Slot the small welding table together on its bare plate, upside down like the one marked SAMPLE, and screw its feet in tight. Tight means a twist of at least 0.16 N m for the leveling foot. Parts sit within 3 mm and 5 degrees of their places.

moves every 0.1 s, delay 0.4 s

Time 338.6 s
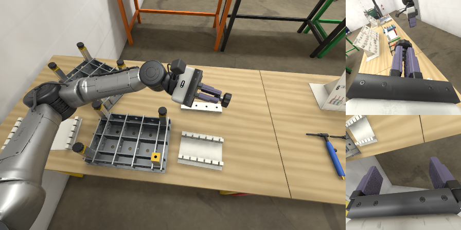C560 R626612256465591524588540474094e633572164 L528579307592500461466550421008e407595314 E523560

R485485511498491494500e500484520
R487485509498492494500e499481520
R489484509498493493500e499482516
R491484507498493493500e498481515
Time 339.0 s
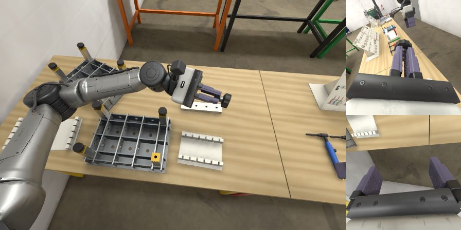C560 R616606265468594515594533489094e634568175 L528580306592500461466550421008e407595314 E523560

R492486505498494493500e497480514
R493486504498495493500e497482510
R495486503498495493500e496481511
R496487502498496494500e496482508
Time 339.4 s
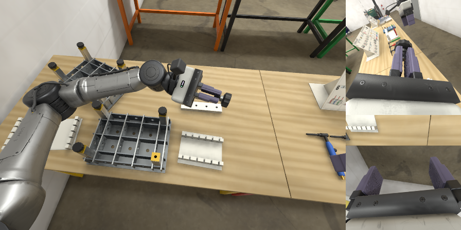C560 R610599269476597509597524500094e634561183 L528579306592500461466550421008e406595314 E523560

R497487501498497494500e496483507
R498488500498497494500e496484506
R498489500498497495500e496485505
R499491500499498495500e496487504
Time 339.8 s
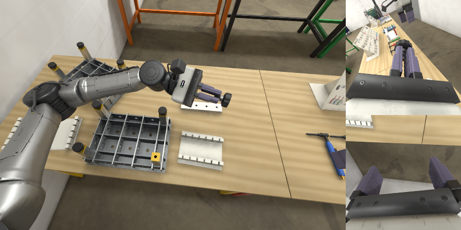C560 R608593270486599505599514507094e633552188 L528579306592500461466550421008e407595314 E523560

R499492500499499496500e496488503
R500493500499499496500e497491502
R500494500499499497500e498493502
R500495500499499498500e498494501
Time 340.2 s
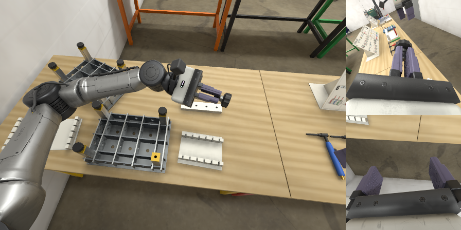C560 R607588271494600502599506511094e631546191 L528579306592500461466550421008e406595314 E523560

Re499496500
R500499499500500499500
hold
hold
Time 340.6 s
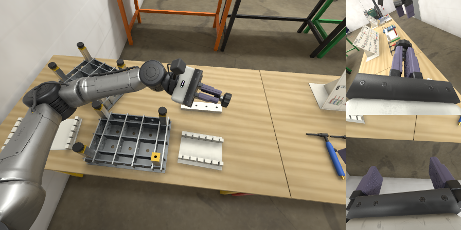C560 R607586271499600500599501512094e630542192 L528579306592500461466550421008e406595314 E523560

hold
R490500505503500507472
R480500510506500514500
R476500511507500516500
R476499511507500516500
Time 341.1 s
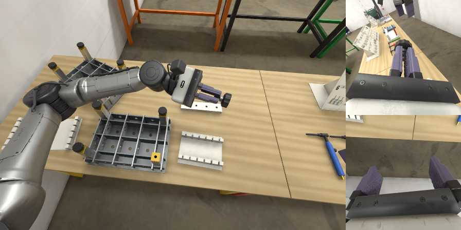C560 R607585270500600500599500513094e629540192 L528579306592500461466550421008e406595314 E523560

R476499511507500517500
R477499511507500517500
R477498511507500516500e501506501
R476498511507500516500e501506502
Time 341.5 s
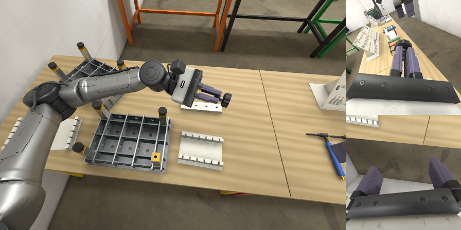C560 R600585273485599507598514513089e630543192 L528579306592500461466550421008e406595314 E523560

R476498511507500516500e502508502
R477499511507500516500e502510503
R477499511507500516500e502511503
R477498511507500517500e502512503
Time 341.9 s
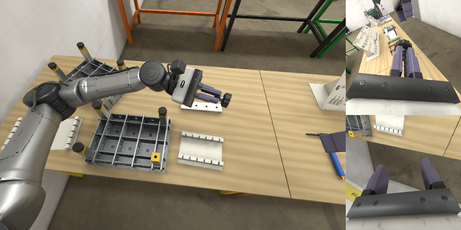C560 R590584278461591516592536516066e631546192 L528579306592500461466550421008e407595314 E523560

R477497511507500517500
R477497510507500516500
R477497510507500516500
R477497511507500517500
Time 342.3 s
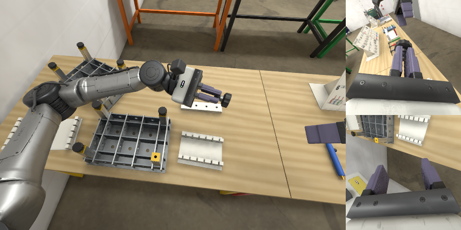C560 R580584283442577525581555520066e632550194 L528579306592500461466550421008e406595314 E523560

R477497511507500517500
R478497510507500516500e501526509
R478497510507500516500e500531511
R478497510507500516500e499532511 Le500500500
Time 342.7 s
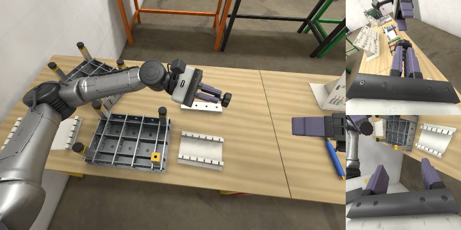C560 R570582288425558532566571527066e632555196 L528579306592500461466550421008e406595314 E523560

R479497510507500516500e497533512
R479497510507500516500e495537513
R479497510507500517500e492541515
R478497510506500516500e490542515
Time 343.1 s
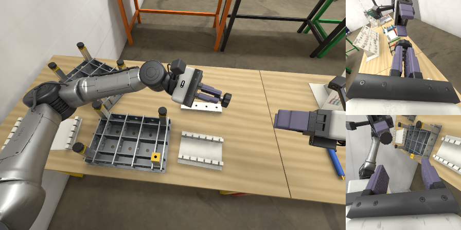C560 R560581292414534537547581534066e633566201 L528579306592500461466550421008e407595314 E523560

R475498511504501510500e488533519
R471499513e487521524
R472499513e488515523
R475500511e489510521
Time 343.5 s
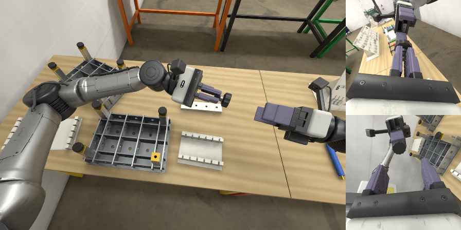C560 R550580297408509539527586543066e630581206 L528579306592500461466550421008e406595314 E523560

R479500508e490507518
R484500506e491508514
R488500505e493507510
R491500504e494506508
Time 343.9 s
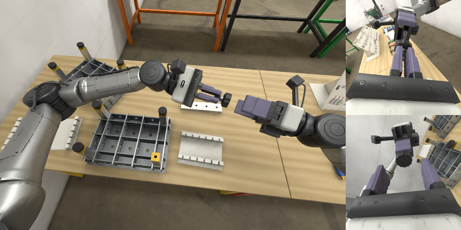C560 R539579302408499539519587546066e625592216 L528579306592500461466550421008e407595314 E523560

R495500502e497503504
hold
hold
R500500500500500500460
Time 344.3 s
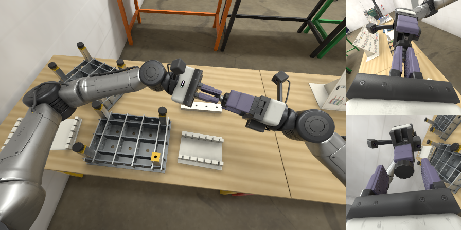C560 R532579305408500540519587546066e621595222 L528579306592500461466550421008e407595314 E523560

R500500500500500500460
R500500500500500500460
hold
hold
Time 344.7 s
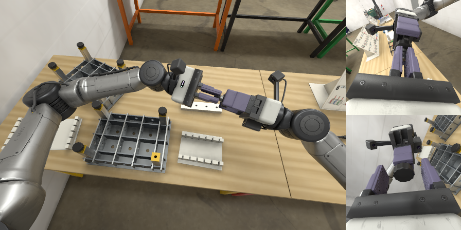C560 R530579305408500540519587546066e621596223 L528579306592500461466550421008e406595314 E523560

R500500500500500500460
R500500500500500500460
R500500500500500500461
R500499500
hold
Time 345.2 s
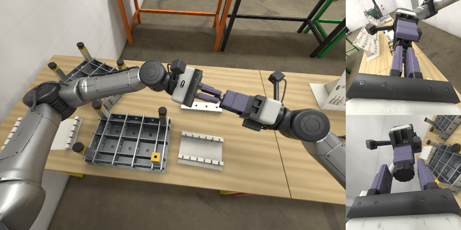C560 R530579305408500540519587546047e621596223 L528579306592500461466550421008e406595314 E523560

hold
hold
hold
hold
L500501500500500500516
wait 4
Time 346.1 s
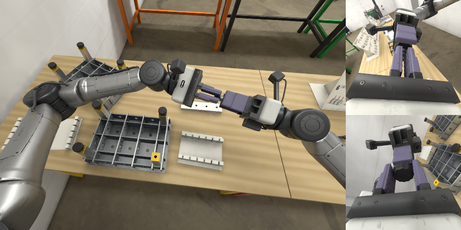C560 R530579305408500540520587546037e621596223 L528579306592500460466550421008e407595314 E523560

hold
L494499503
L484499507e488507494
L473500511e479512489
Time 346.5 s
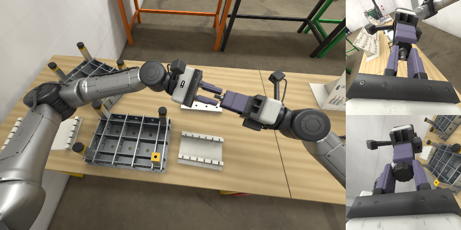C560 R530579305408500540519587546037e621596223 L528579306592500460466550420024e407595314 E523560

L466500514e475507488
L467501515501497503500
L474502514503492507500
L479503512504488510500
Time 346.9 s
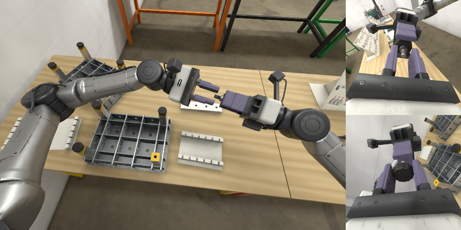C560 R530579305408500540519587546037e620596223 L525579308592500461466550420024e404596313 E523560

L480503512503487511500
L479503512503487511500
L478503512502487511500
R501501499499500496500 L478503512502487512500e476467489
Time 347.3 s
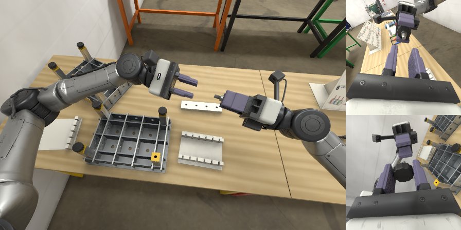C560 R530579305408500540519587546037e621596223 L512580314594505466468550420024e392595308 E523560

R504502498496500490500 L478504511501487512500e480467489
R507503497494500485500 L479503512501486511500
R509504496493499484500 L478503512500486512500
R509503495493500484500 L477503511499487512500
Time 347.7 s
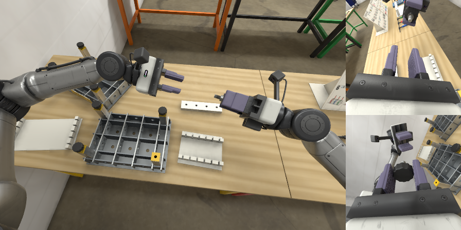C560 R530579305408500540519587546037e621596223 L503581319596522485476549416024e380582304 E523560

R508503495493500483500 L477503512498487512500
R508503495493500483500 L478503512498487512500
R508503496493500484500e500466501 L478503512498486511500
R508503495493500484500e498467502 L477503511497486511500
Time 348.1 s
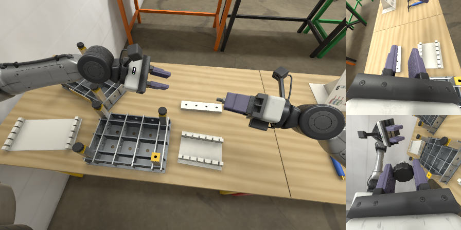C560 R533580304410519538535585540037e624583223 L494583324592539505485546413024e372570299 E523560

R509503495493500484500e497470502 L476503510496487511500
R509503495493500484500 L477503510496487511500
R509502496493500484500 L477502511496487511500
R509503496493500483500 L477503511495487511500
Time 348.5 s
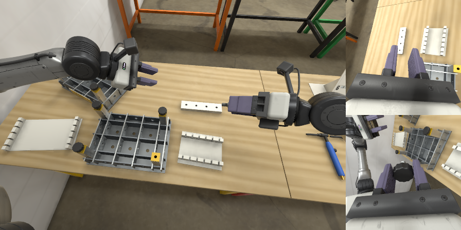C560 R536582302418544535555578531037e625568222 L484584329582554521495542409024e368566296 E523560

R509502495493500483500 L476503510494487510500
R510501495493500484500 L476503509494487510500
R510502495493500484500 L476503509494486510500e500494499
R509502495493500484500 L477502510493486510500e500493500
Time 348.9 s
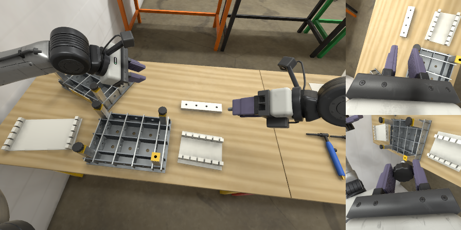C560 R540583300431566530572565524037e624556223 L473585333566568532507537407024e366564293 E523560

R510501495493500484500 L477502510492487509500e500494500
R510501495493499484500 L477503509492487509500
R510501494493500483500 L477502508492487508500
R509501494493500483500e487480508 L477502508491487508500
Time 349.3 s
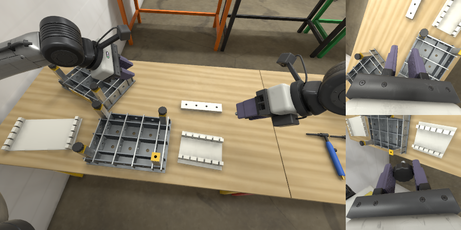C560 R544584298449583522586548518037e621548226 L463586338548579537521531407024e365562292 E523560

R510501495493500484500e487480507 L476502508491487507500
R510501495493500484500 L476502508491486507500
R510500495493500484500 L477502508490486507500
R508499496495500487500 L477502508490487506500
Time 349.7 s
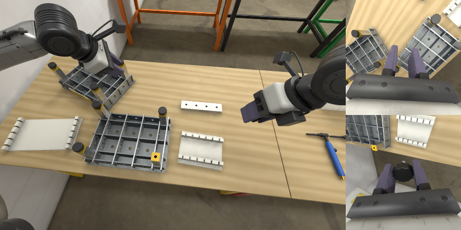C560 R549585296471595512595527514037e616540229 L453587342530589534535523409024e365560292 E523560

L477502508490487505500
R501500499 L477502507489487505500
L478502507489487505500e503494502
L478501507489487504500e503494502
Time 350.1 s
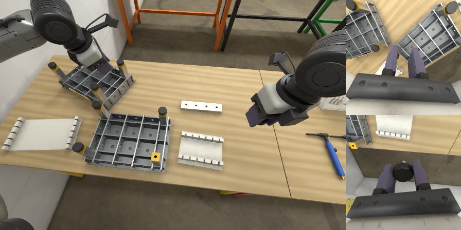C560 R553585293494600502599505512037e611532232 L443588345515595526551515415024e366559293 E523560

L478500507489486503500e503496502
L483501505492490502500
L492501503496495501500
hold
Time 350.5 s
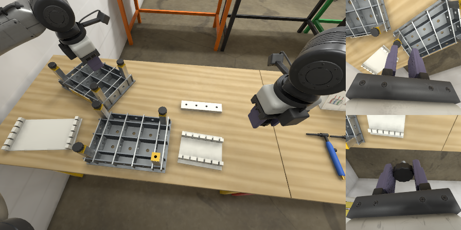C560 R554585293500600501599500512037e610531233 L433589348504599512566506425024e367558294 E523560

hold
hold
hold
hold
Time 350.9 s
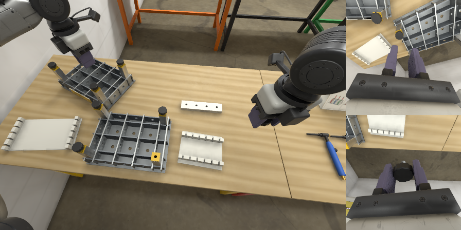C560 R554584293500600501599500512037e610531233 L426589350500600500576500435024e368557294 E523560

hold
L501500501
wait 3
R487508498499495500500
R474516497499489500500
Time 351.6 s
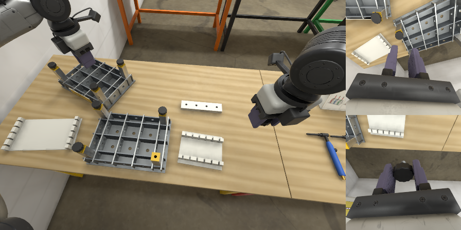C560 R554584293500600501599500512037e610531233 L426589351500600500576500435024e368557295 E523560

R465521496500486500500e485503521
R461522496501485500500
R460524495500484500500
R460524495500484500500
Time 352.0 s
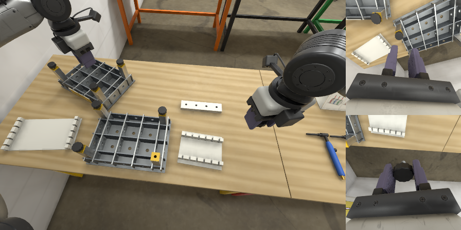C560 R550587292500600500598500517037e609531234 L426589351500600500576500435024e368557295 E523560

R460524495500484501500
R460524495500484501500e474509525
R460524496500485500500
R460523495500485500500
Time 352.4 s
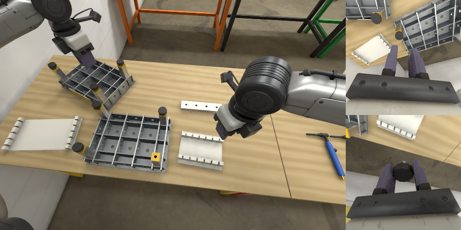C560 R534597290500600500592500539037e601534244 L426590351500600500576500435024e368557295 E523560

R460523495500484500500
R460524495500484500500
R460524496501484501500
R460523496501484501500
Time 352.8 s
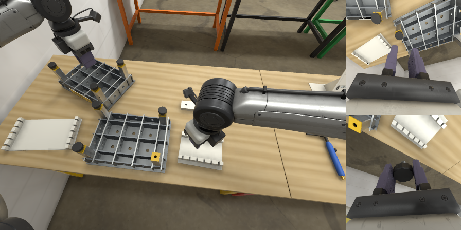C560 R517608288500600500580500559037e590538255 L426589351500600500576500435024e368557295 E523560

R461524495500485500500e463513517
R462523495500485500500
R468519496500487500500
R476514497500490500500
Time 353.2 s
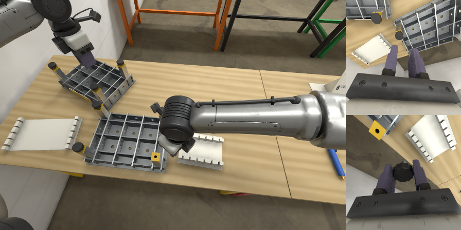C560 R499618286500600500564500577037e576546265 L426589351500600500576500435024e368557295 E523560

R487507498
R496502499
hold
hold
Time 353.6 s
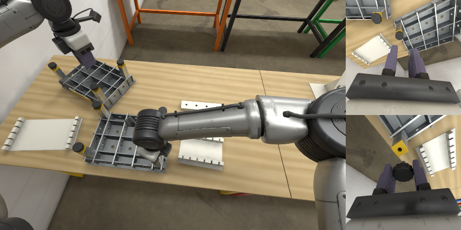C560 R484627284500600500547500588037e561552272 L426590351500600500576500435024e368557295 E523560

hold
R500509501
R501517501
R501517500
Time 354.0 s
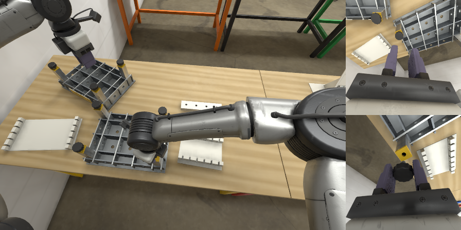C560 R482628284500600500544500590037e558554273 L426590351500600500576500435024e368557295 E523560

R500513500
R500510501
R500507500
R500506500
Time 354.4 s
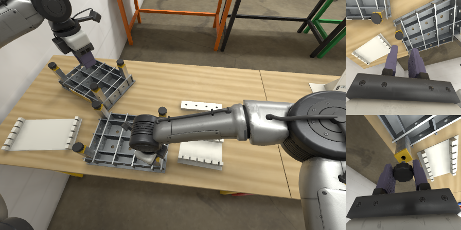C560 R482633284500600500544500590037e558556273 L426590351500600500576500435024e368557295 E523560

R500506500
R500505500
R500504500
R500503500
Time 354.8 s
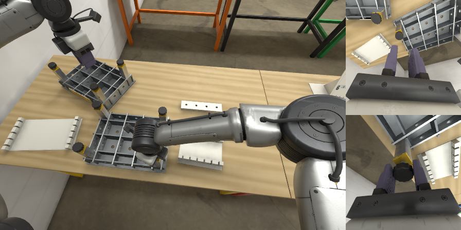C560 R482637284500600500544500590037e557559274 L426590351500600500576500435024e368557295 E523560

hold
hold
R500501500500523500500e499497500
R500501500500546500500
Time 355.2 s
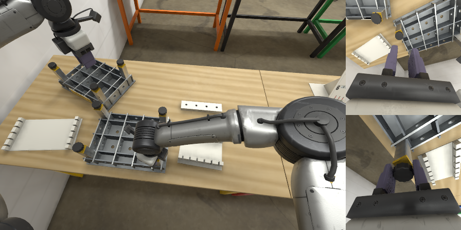C560 R482639284500600500544500590037e557561274 L426590351500600500576500435024e368557295 E523560

R500501500500555500500
R500501500500556500500e498497500
R500501500500556500500
R500501500500556500500
R500501500500556500500e498498500
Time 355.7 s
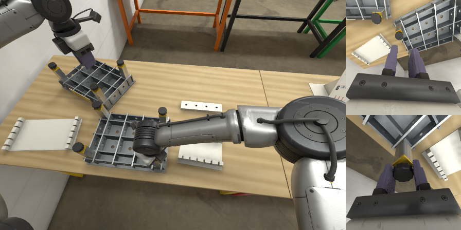C560 R482639284500600500571500570037e557560274 L426590351500600500576500435024e368557295 E523560

R500501500500556500500
R500501500500556500500
R500501500500556500500e497497500
R500501500500555500500
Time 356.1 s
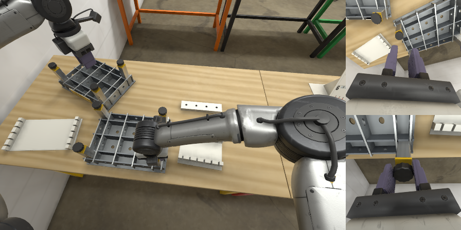C560 R482639284500600500600500495037e556560274 L426590351500600500576500435024e368557295 E523560

R500501500500552500514
R500501500500533500509
R500501500500512500500
hold
